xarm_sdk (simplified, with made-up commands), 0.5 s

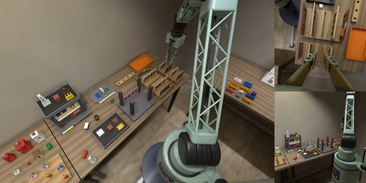R -416 -637 141, 2 1 -100, 19 -98 0, 30. Base. Camera 343 -22 930, -33 -49 -80, -83 55 1
arm.set_servo_cartesian([-416.1, -637.2, 141.0, -179.8, -1.3, 11.2])
arm.set_gripper_position(145)
base.move(0.0, 0.0, 0.0)

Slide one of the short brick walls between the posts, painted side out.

arm.set_servo_cartesian([-428.5, -639.4, 111.8, -180.0, -0.1, 11.1])
base.move(-0.2, -0.1, 0.0)
